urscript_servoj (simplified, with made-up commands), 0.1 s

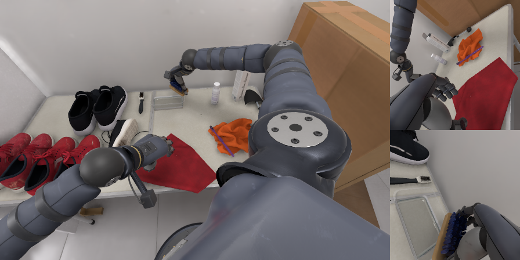R joints 72 71 -89 81 59 -41 36, 593 -518 103, 1 -10 -99, 98 -19 3, 95, tips 15 -8 124, 21 101 125, 4 102 125, -12 96 122, -28 96 106. L joints 61 8 -82 115 47 -65 8, 339 -170 156, 22 -9 -97, 4 100 -8, 48, tips 15 -17 124, 21 -80 125, 4 -81 125, -12 -81 122, -28 -82 109. Torso joints 626. Camera 98 -57 630, 39 -46 -79, -76 -65 0
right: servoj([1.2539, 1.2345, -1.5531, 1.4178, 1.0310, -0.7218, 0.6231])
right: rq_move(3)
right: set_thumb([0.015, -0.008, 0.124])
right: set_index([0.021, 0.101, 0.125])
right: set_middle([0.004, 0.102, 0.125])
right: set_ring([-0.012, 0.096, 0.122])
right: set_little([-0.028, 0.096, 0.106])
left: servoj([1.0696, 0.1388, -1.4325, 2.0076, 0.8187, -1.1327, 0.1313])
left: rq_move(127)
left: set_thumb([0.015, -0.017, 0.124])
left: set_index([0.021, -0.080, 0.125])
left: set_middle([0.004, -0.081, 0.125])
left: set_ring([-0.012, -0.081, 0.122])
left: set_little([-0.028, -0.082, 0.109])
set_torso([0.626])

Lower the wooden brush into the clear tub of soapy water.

right: servoj([1.2512, 1.2236, -1.5543, 1.3876, 1.1450, -0.6488, 0.3927])
right: rq_move(42)
right: set_thumb([0.016, 0.014, 0.127])
right: set_index([0.020, 0.088, 0.127])
right: set_middle([0.004, 0.095, 0.125])
right: set_little([-0.027, 0.096, 0.106])
left: servoj([1.0607, 0.1033, -1.4775, 1.9595, 0.8661, -1.0496, -0.0002])
left: rq_move(138)
left: set_thumb([0.015, -0.018, 0.124])
left: set_index([0.021, -0.078, 0.125])
left: set_middle([0.004, -0.079, 0.125])
left: set_ring([-0.012, -0.077, 0.122])
left: set_little([-0.028, -0.080, 0.109])
